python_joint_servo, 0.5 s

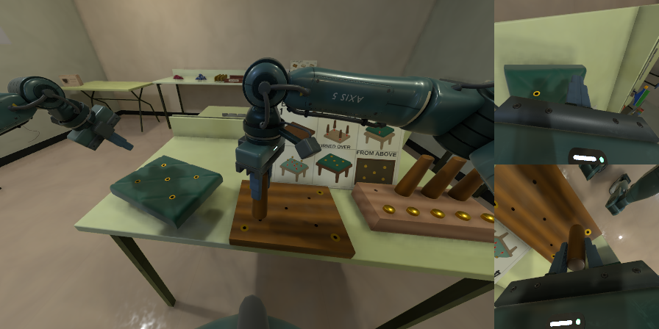R joints 108 19 -86 102 -72 97 -155, 383 -20 955, 0 -1 -100, -86 51 -1, 30. L joints 95 68 -80 85 -85 73 -98, 568 393 954, 48 -23 -84, 76 -36 54, 0. Torso joints 257. Base. Camera 117 3 1203, 82 2 -57, 3 -100 0
right.servo_j([1.878, 0.334, -1.495, 1.778, -1.252, 1.694, -2.710])
right.gripper.move(0.030)
left.servo_j([1.667, 1.179, -1.391, 1.477, -1.477, 1.279, -1.717])
left.gripper.move(0.000)
torso.move(0.257)
base.move(0.000, 0.000, 0.000)

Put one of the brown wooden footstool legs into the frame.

right.servo_j([1.833, 0.232, -1.498, 1.753, -1.293, 1.661, -2.829])
right.gripper.move(0.000)
left.servo_j([1.667, 1.179, -1.390, 1.477, -1.476, 1.280, -1.717])
